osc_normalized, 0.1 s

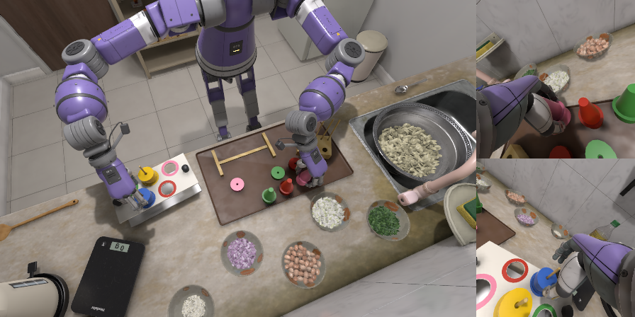R 499 -470 168, 3 3 -100, 99 13 3, 60, tips 15 9 124, 23 84 126, 6 84 126, -10 40 66. L 597 49 72, -1 -8 -100, -92 -39 5, 33, tips 15 -22 124, 24 -70 125, 7 -71 125, -10 -42 56. Base. Camera 814 -256 855, -42 13 -90, 34 94 -2

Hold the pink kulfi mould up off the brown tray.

[0.007, 0.060, 0.030, 0.001, 0.000, 0.013, -0.34, 0.000, 0.000, 0.000, 0.000, 0.000, 0.000, 0.000, 0.000, 0.000, 0.000, 0.000, 0.000, -0.028, -0.010, 0.084, -0.168, 0.040, 0.047, 0.62, 0.000, 0.000, 0.000, 0.000, 0.000, 0.000, 0.000, 0.000, 0.000, 0.000, 0.000, 0.000, 0.000, 0.000, 0.000]
